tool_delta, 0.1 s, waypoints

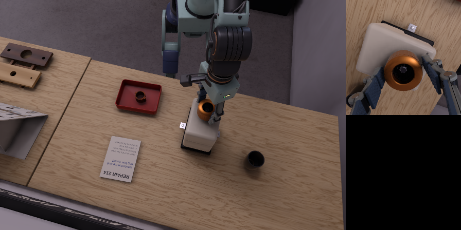R 123 635 319, 0 100 -1, -39 1 92, 69. Base. Camera 820, 2 91 42, 100 -3 0

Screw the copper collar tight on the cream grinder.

R500500500500501447500 B500500500
